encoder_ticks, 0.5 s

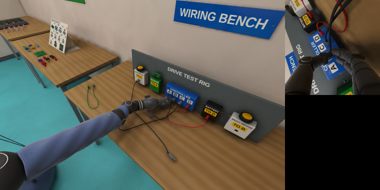R joints 53 69 -77 76 20 -38 -58, 958 -878 67, 83 -54 -14, 21 54 -81, 0, tips 0 -9 174, 15 5 174, -15 22 178. Torso joints 605. Base. Camera 393 -1098 648, 59 45 -67, 60 -80 -1
2652,2838,1167,2915,2272,1619,1389,0,0,-9,174,15,5,174,-15,22,178,605,0,0,2048

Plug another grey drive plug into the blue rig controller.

2658,2823,1171,2890,2263,1636,1391,0,0,-8,173,15,6,175,-15,22,178,605,0,0,2049
